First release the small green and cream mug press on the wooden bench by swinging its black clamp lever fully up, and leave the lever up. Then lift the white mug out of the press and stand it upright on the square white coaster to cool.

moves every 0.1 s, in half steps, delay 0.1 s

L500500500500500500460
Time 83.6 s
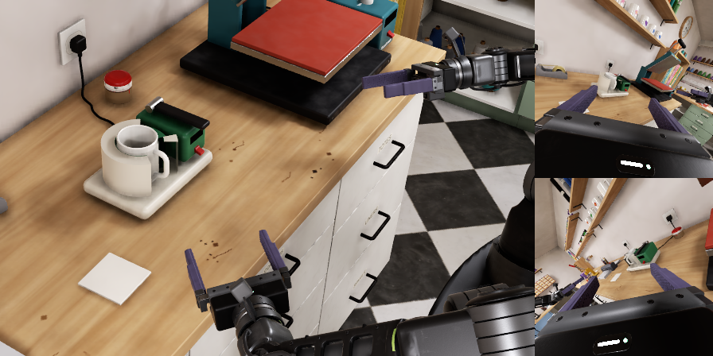C539 R569746628404507472478542588110e700711602 L500747509472507596595487528110e581690420

L499500513496498498460
R501498498 L499502532493496497460
L499504556487492494500
L496506579483490490460
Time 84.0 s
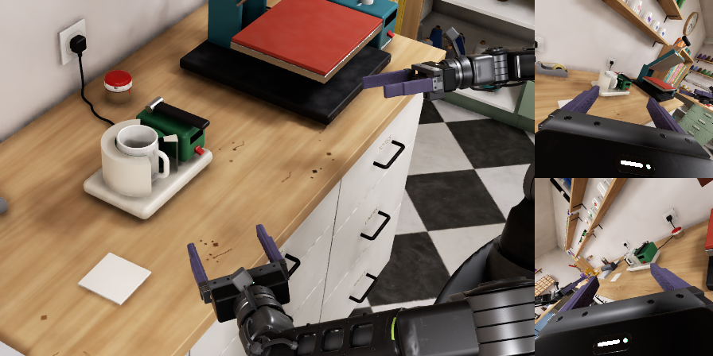C539 R570746628404507472478542588110e700711602 L499747514470512595594486531098e581689422

L495510594479488488460
R500500500 L497510601479486488460
L496508599479484488500
L496508599477484488500
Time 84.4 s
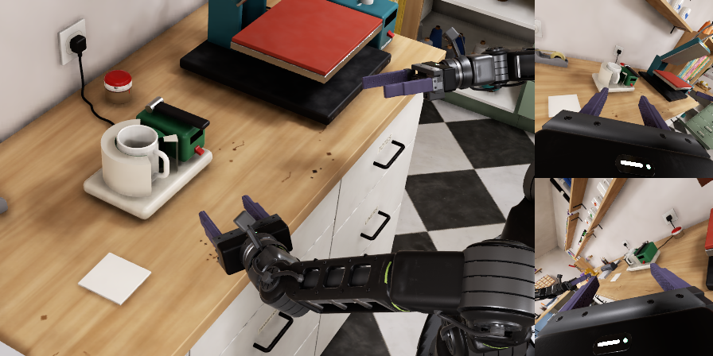C539 R569746628404507472478542588110e700711602 L498749535464529589589484542062e579683431

L497508600480484487500
L497508600482482487500
L496506599481480489500
L496504599480480491500
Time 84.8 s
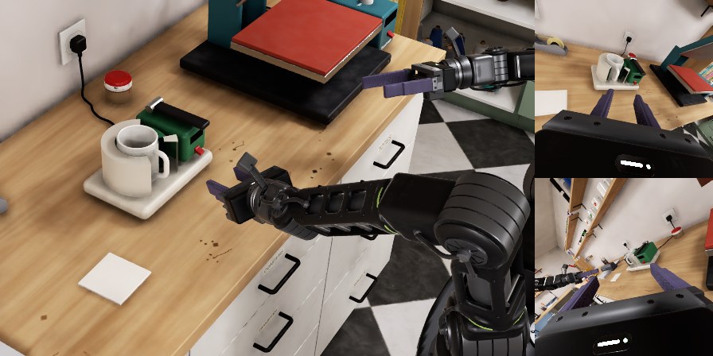C539 R569747628404507472478542588110e700711602 L497751558457546578582484555044e575675450

L494504598482480492500
L491502599484478493500
L491502599483476495500
L494502598484474497500
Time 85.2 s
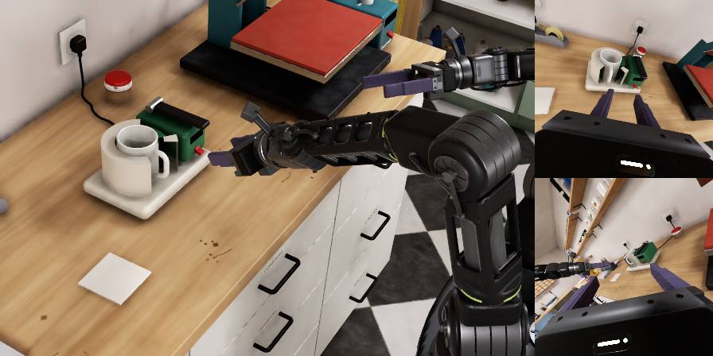C539 R570747628404507472478543588110e700711602 L496753580449559563571488570044e577671476

L494502598485474500500
L494500598484474502500
L488506591486478502500
L481516581492486503500
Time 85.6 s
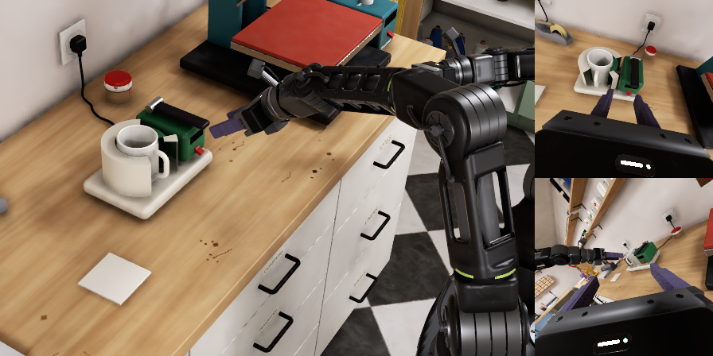C539 R570747628404507473478543588110e700711602 L495754602439567544556497583044e580677503

L477520558497492503500
L477518532
L485510513
hold
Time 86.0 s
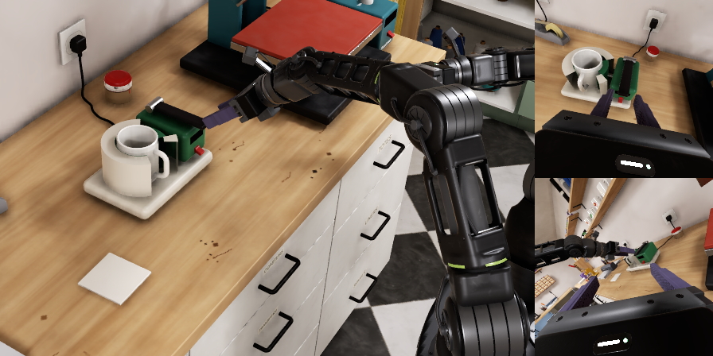C539 R569747628404507472478543588110e700711602 L490759613437567538551500586044e577687518

L498498499
hold
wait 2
L502496496
L502494495
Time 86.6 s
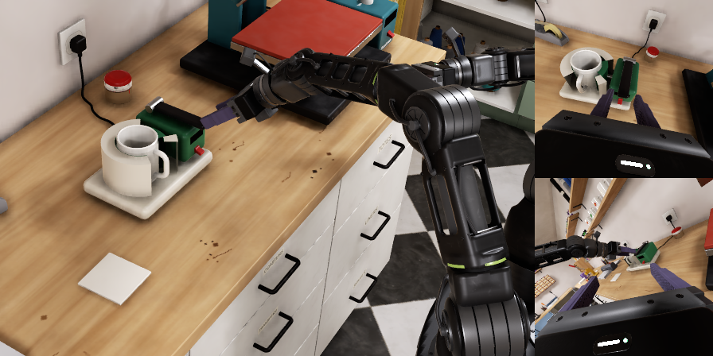C539 R569747628404507472478543588110e700711602 L489759614436567538552500586044e576688519

L501496494
hold
hold
L499500497
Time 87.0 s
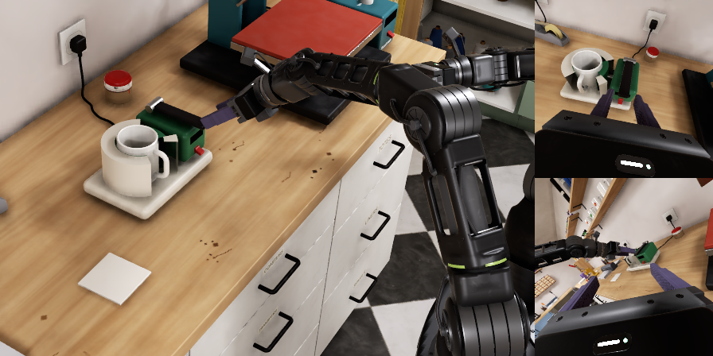C539 R570747628404507472478543588110e700711602 L490759613436567538552500586044e576688519

L492506503
L483516508
L478522510
L477522512
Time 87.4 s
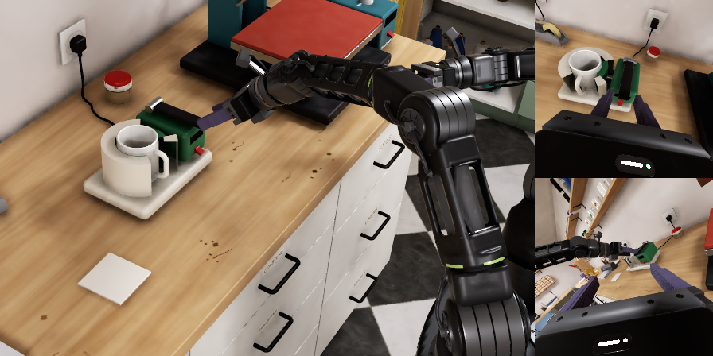C539 R570747628404507472478543588110e700711602 L487762615436567538552500586044e575690520

L477522512
L480520511503502499478
L483516508
L487512505500500500500
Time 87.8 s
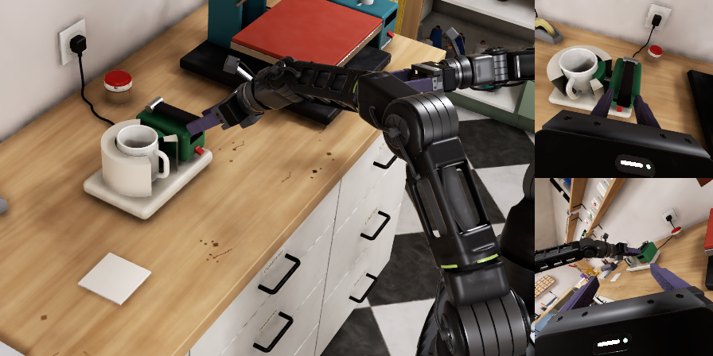C539 R569747628404507472478543588110e700711602 L482767618437567539552499585044e570695524

hold
hold
L501498498
hold
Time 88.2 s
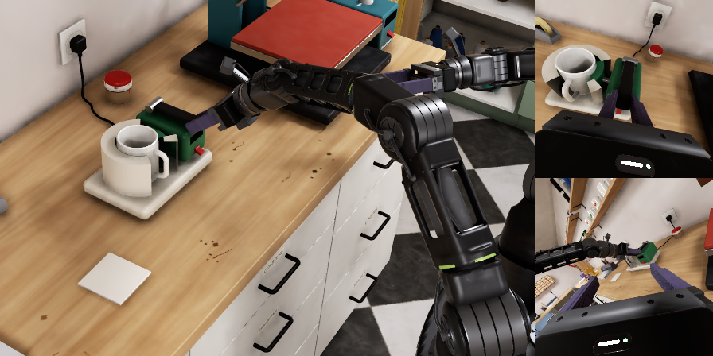C539 R570747628404507472478543588110e700711602 L481768619437567539552500585028e569697525

hold
hold
L497482497501500503500
L495462498503500503500
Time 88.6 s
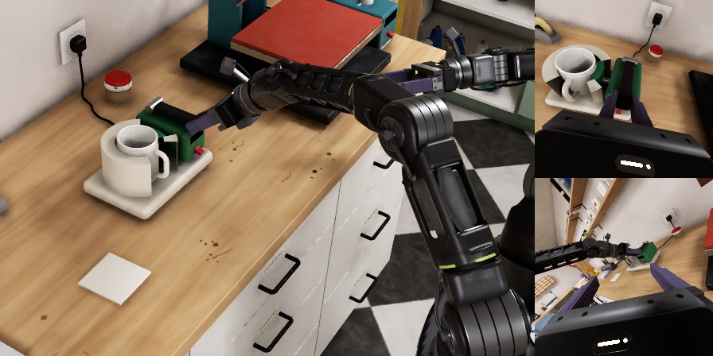C539 R570747628404507472478543588110e700711602 L481768619437567539552500585028e569697525

L488436503508500508500
L479418508508500512500
L468420514508500512500
L461428520508500512500
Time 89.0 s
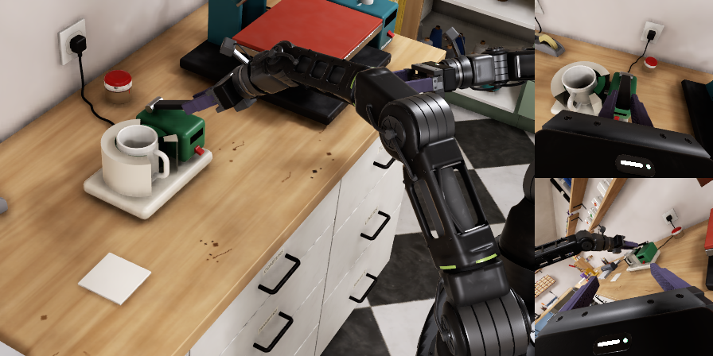C539 R570747628404507472478543588110e700711602 L478755620434564540552500586028e569695523

L453436523510500513505
L455450524509502510504
L461466520505500509500
L469476515506502507500
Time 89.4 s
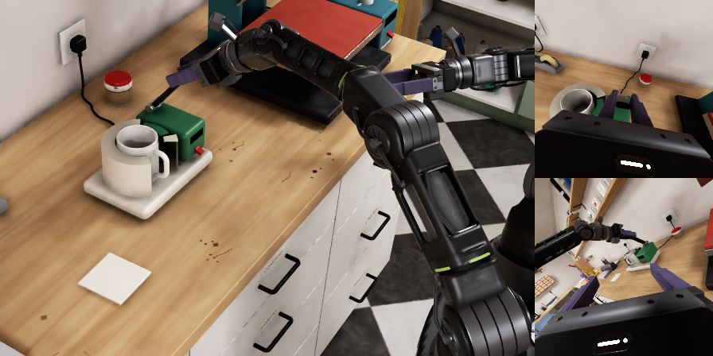C539 R570747628404507472478543588110e700711602 L470745625430558542552500586028e564701525

L476484509
L479488508503500503516
L486492502
L494496499
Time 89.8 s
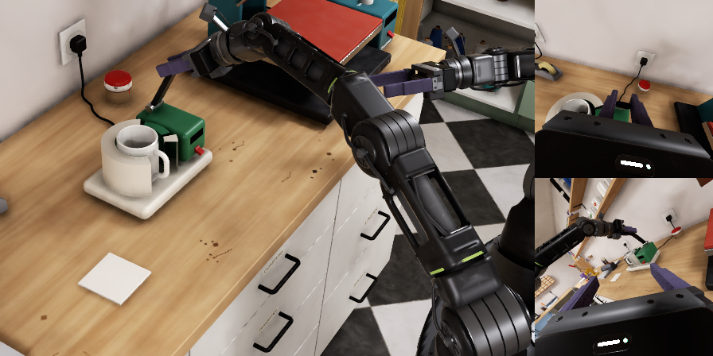C539 R570747628404507472478543588110e700711602 L465741628429556543551500586028e560707528

hold
hold
hold
hold
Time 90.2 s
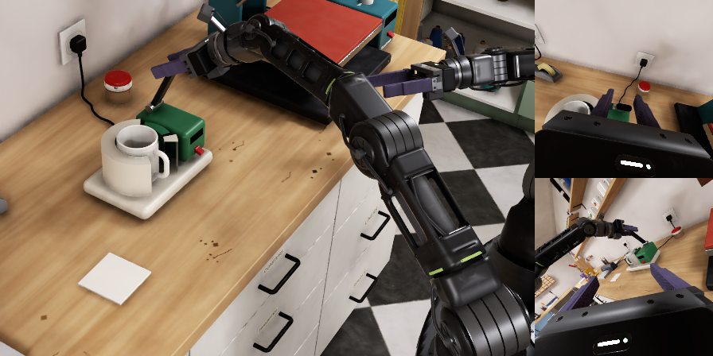C539 R569747628404507472478543588110e700711602 L464741628429555543552500586044e560708528

hold
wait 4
L503498497
hold
hold
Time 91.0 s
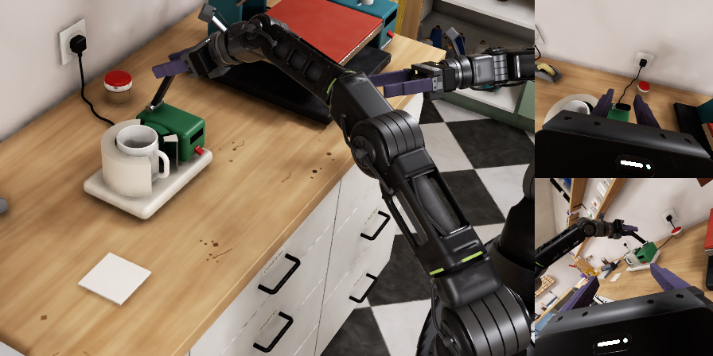C539 R569747628404507472478543588110e700711602 L465741629429555543552500586044e560707528

hold
L514488489
L530476476500500500484
L547468462499500497500
L554474447498500495500
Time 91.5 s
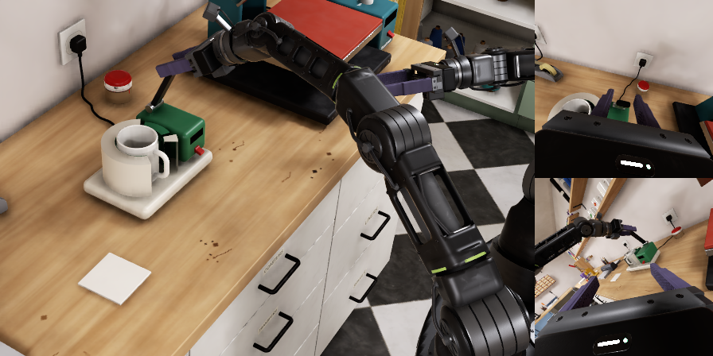C539 R569747628404507472478543588110e700711602 L468739627428555544552500585044e563702526

L539508432494502493500
L518548420493500490500
L506566417494500489500
L505566419494500489500
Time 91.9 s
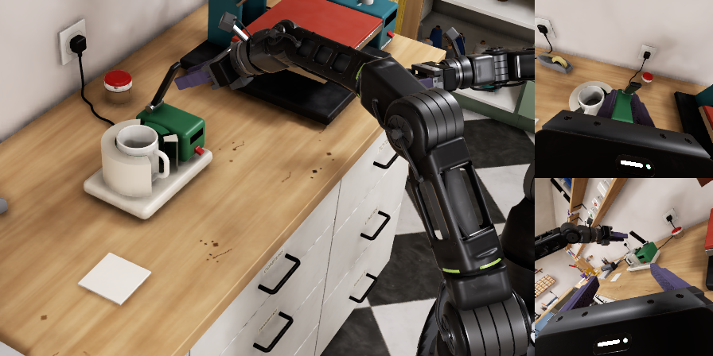C539 R570747628404507472478543588110e700711602 L476741613431559542552500585028e570687514

L506564417493500490500
L507564420493500490500
L500564430495500491500
L492560444496500494500
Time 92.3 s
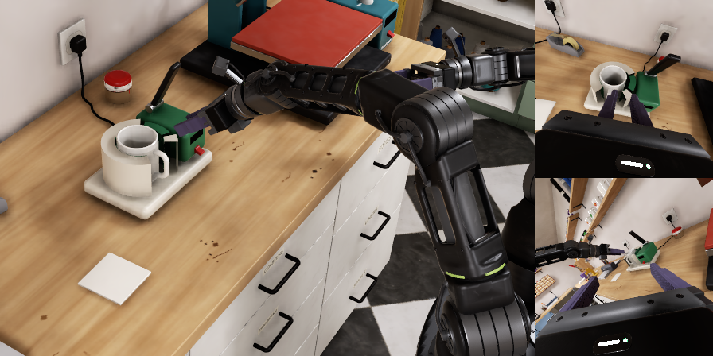C539 R569747628404507472478543588110e700711602 L477754597436565540553500585028e570682506

L489544471
L487526494e494510515
L491512500e494508513
Le498504504
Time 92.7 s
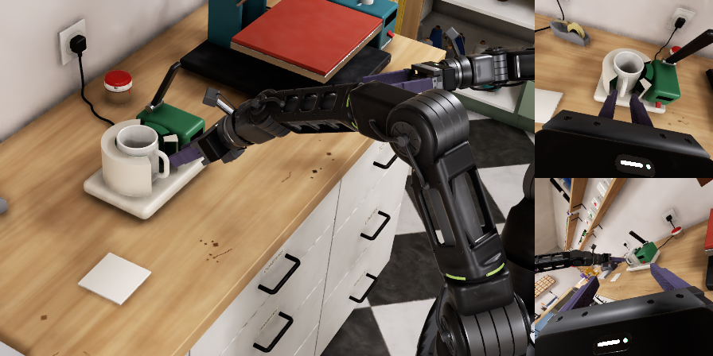C539 R569747628404507472478543588110e700711602 L475766588438568539553500585028e568683506

hold
hold
hold
hold
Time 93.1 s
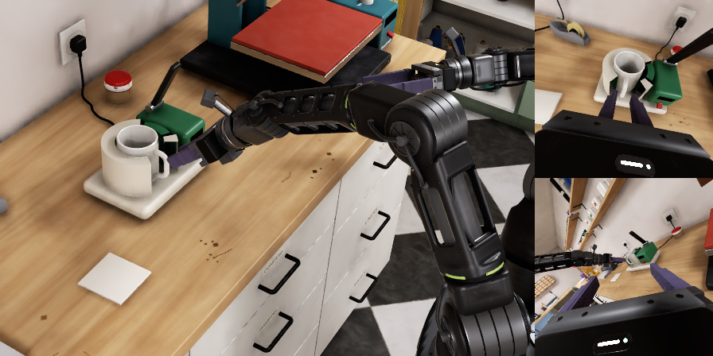C539 R569747628404507472478543588110e700711602 L474767589438568539553500585028e568683506

hold
L499498497
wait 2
L501498498
hold
L497504503
L488514508
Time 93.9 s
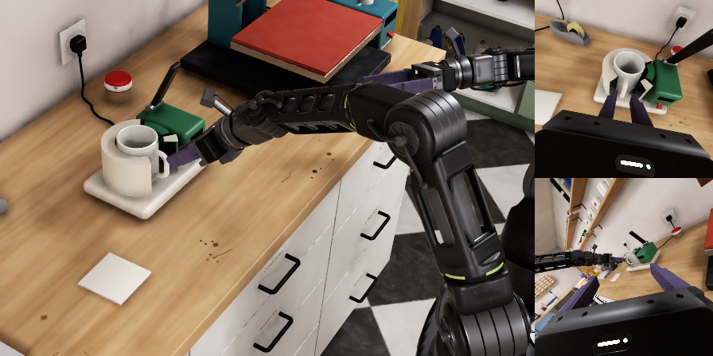C539 R569747628404507472478543588110e700711602 L474767589438568539553500585028e568683506

L480520511
L478522510500498500500
L481520509
L483520510
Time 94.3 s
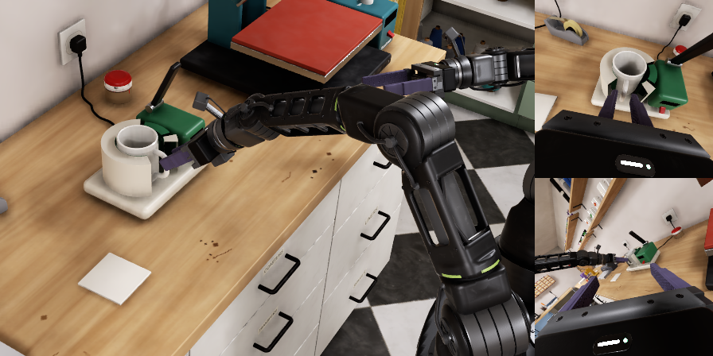C539 R569747628404507472478543588110e700711602 L470771592438568538552500585028e564687510

L483518508500500500472
L484514506
L491508505
hold
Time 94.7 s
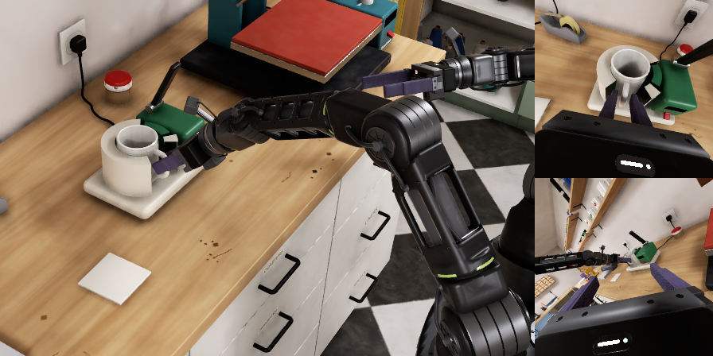C539 R569747628404507472478543588110e700711602 L466775594438569538552500585022e561691513

hold
hold
hold
hold
L503484499
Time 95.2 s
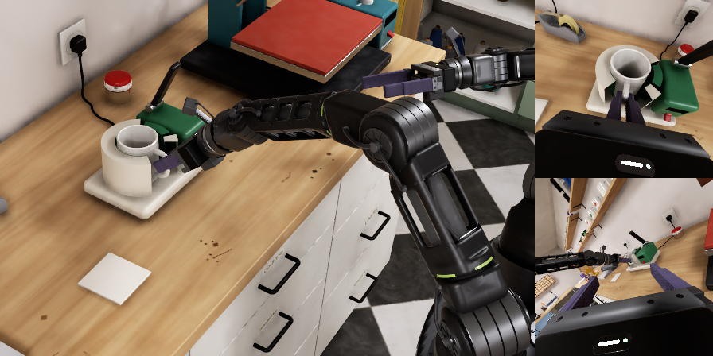C539 R569747628404507472478543588110e700711602 L466776594438569538552500585011e561692513

L502468501
L501452503
L502442501
L501426498
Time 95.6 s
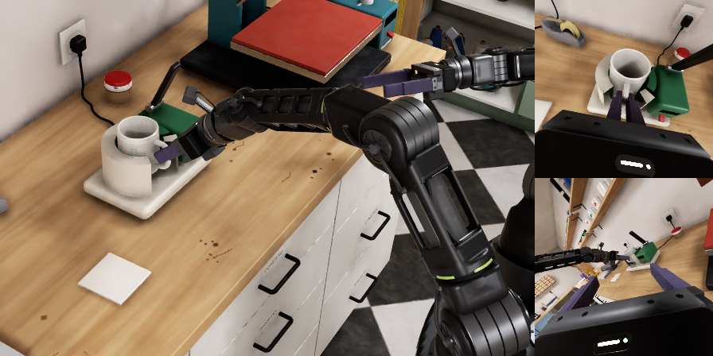C539 R569747628404507472478543588110e700711602 L466769595438569537552500586011e560690511

L499418493
L498422479
L497434462
L495460432e512468448
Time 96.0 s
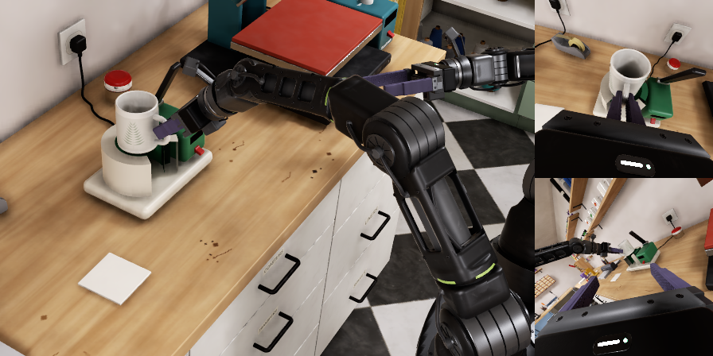C539 R569747628404507472478543588110e700711602 L466753592438569537552500586011e560686504

L494486410e514466438
L494496401e512470433
L493498398502500501500e511476431
L493498398
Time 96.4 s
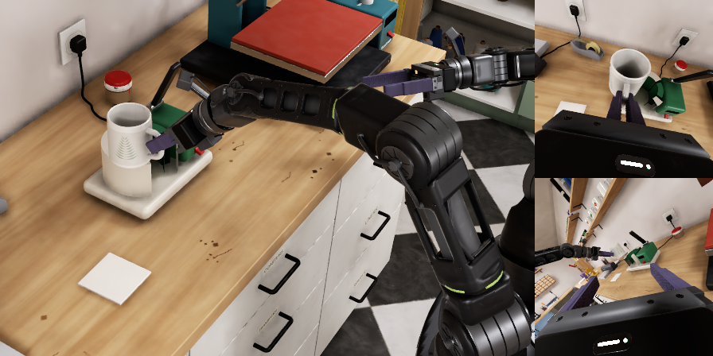C539 R569747628404507472478543588110e700711602 L465750576438569538552500585011e563679490

L494498399
L494500399
L494504401
L493520407
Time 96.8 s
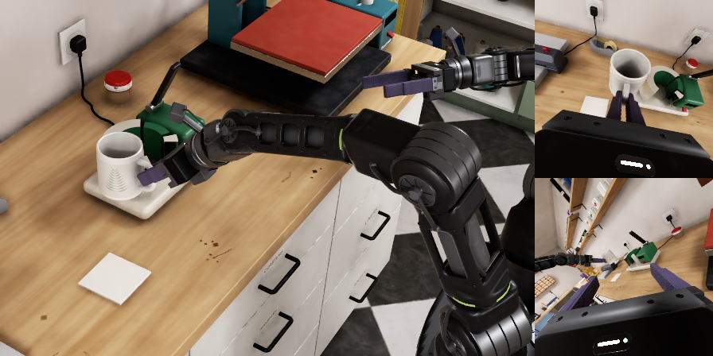C539 R569747628404507472478543588110e700711602 L463750553438568538552499585011e565675474

L493542416
L496562430
L497574446
L497574462
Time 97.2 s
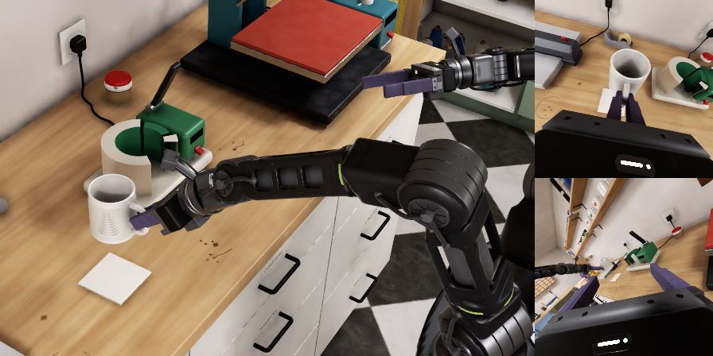C539 R569747628404507472478543588110e700711602 L461762534438568539552499585011e566675465

L499564473
L501546483
L501530492
L500512496
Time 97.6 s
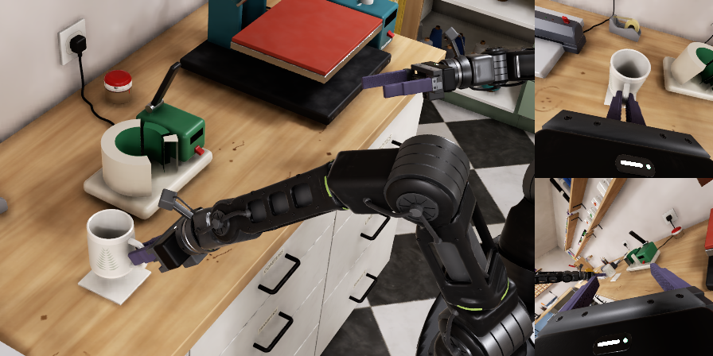C539 R569747628404507472478543588110e700711602 L461775529438568538552499585011e562677469

hold
hold
L501496498
L501500498
L501510498501500503500
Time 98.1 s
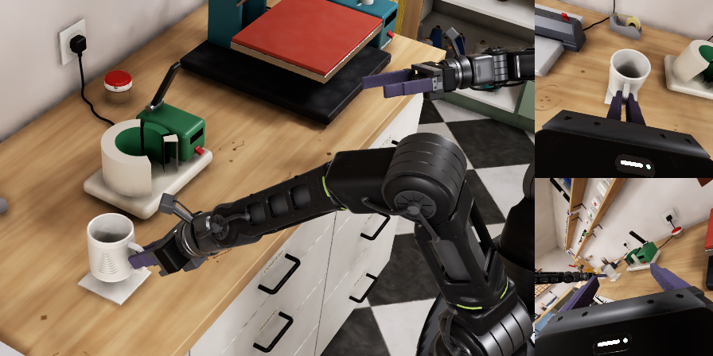C539 R569747628404507472478543588110e700711602 L461776529438569538552500585011e561677471

L501522498
L501526498
L502522496
L502512496
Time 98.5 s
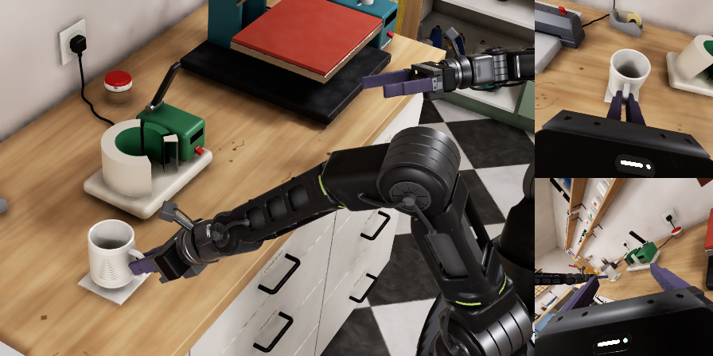C539 R569747628404507472478543588110e700711602 L461781529438568538552500585011e560678475

L501506498500500500517
hold
hold
hold
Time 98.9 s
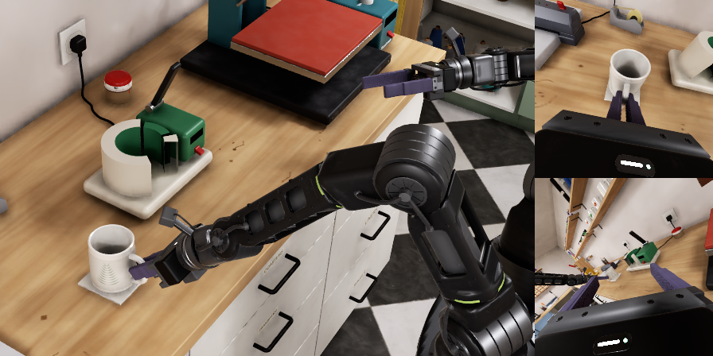C539 R570747628404507472478543588110e700711602 L461783529438568538552500585011e559678477

hold
hold
hold
hold
L510482491500500500540
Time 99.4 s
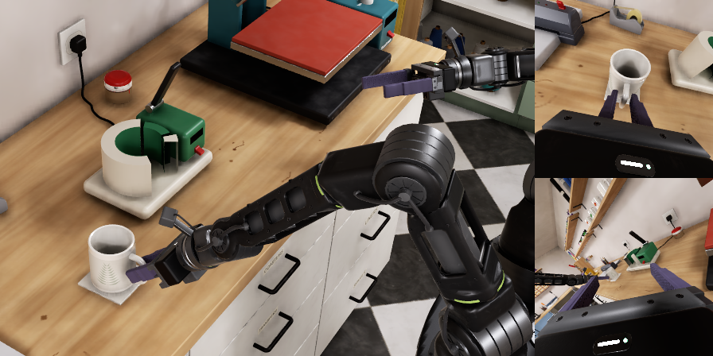C539 R569747628404507472478543588110e700711602 L461783529438568538552500585028e559678477

L519462487500500500540
L528440482500500500540
L533424480500500500540
L533416480500500500540
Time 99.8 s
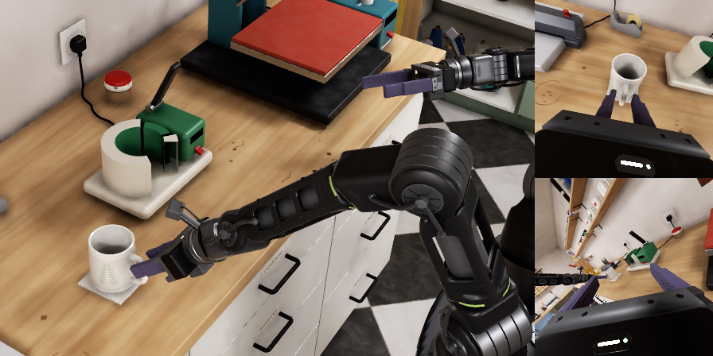C539 R569747628404507472478543588110e700711602 L465776527438568538552500585038e565675470

L528422482500500500540
L521442487501500498540
L513464490501500498540
L506482496500500500536
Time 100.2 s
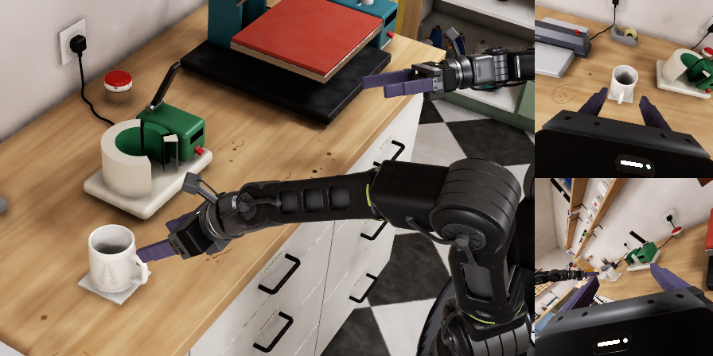C539 R570746628404507472478543588110e700711602 L470761523437568538552500585070e574674454

hold
hold
hold
hold
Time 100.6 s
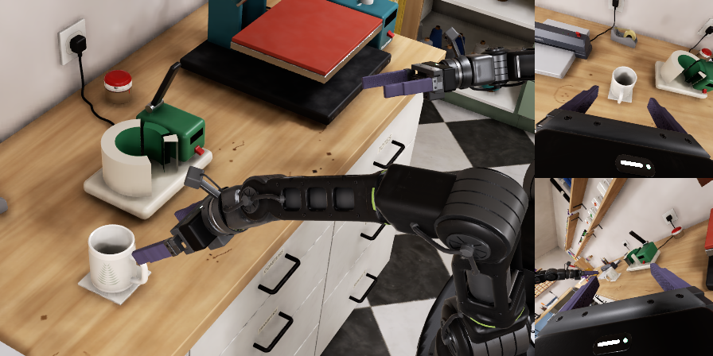C539 R569747628404507472478543588110e700711602 L471757523438568538552500585106e575674451

hold
hold
hold
hold
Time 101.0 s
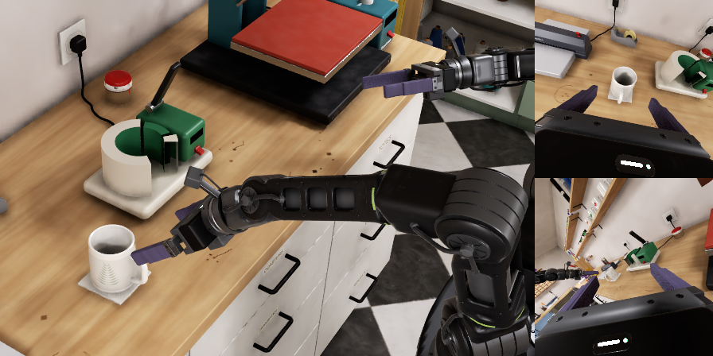C539 R569747628404507472478543588110e700711602 L471757523438568538552500585110e575674451

hold
hold
hold
hold
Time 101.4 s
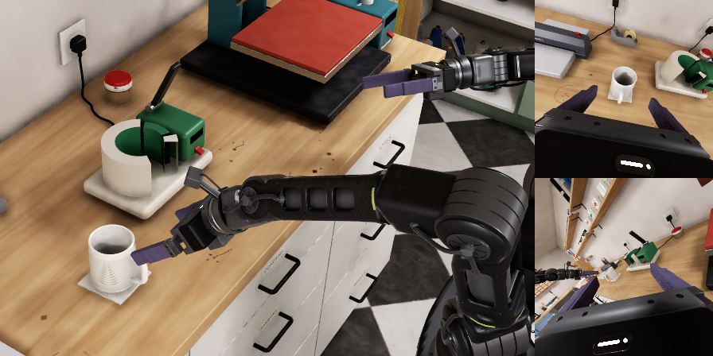C539 R569747628404507472478543588110e700711602 L471757523438568538552500585110e575674451

done
